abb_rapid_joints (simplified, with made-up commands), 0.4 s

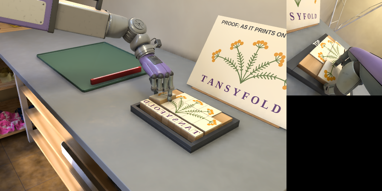R joints 16 74 128 -49 -68 91, 628 -298 43, -1 -16 -99, 0 -99 16, 26, tips 15 13 122, 16 75 123, 7 32 70, -8 29 64, -17 31 57. Torso joints 710. Base. Camera 99 -868 443, 55 70 -46, 79 -61 2
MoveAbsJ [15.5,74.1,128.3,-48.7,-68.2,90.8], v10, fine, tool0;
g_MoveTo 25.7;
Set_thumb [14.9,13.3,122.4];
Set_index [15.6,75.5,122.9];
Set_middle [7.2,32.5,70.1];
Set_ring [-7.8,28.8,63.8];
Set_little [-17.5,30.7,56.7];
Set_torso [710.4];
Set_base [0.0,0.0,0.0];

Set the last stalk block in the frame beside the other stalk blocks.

MoveAbsJ [15.4,73.8,128.4,-50.0,-68.2,91.6], v20, fine, tool0;
g_MoveTo 27.4;
Set_thumb [15.2,12.3,122.3];
Set_index [15.5,76.6,122.9];
Set_middle [7.1,32.4,70.4];
Set_ring [-8.8,28.9,63.8];
Set_little [-16.8,30.8,57.2];
Set_base [0.0,-0.1,0.0];
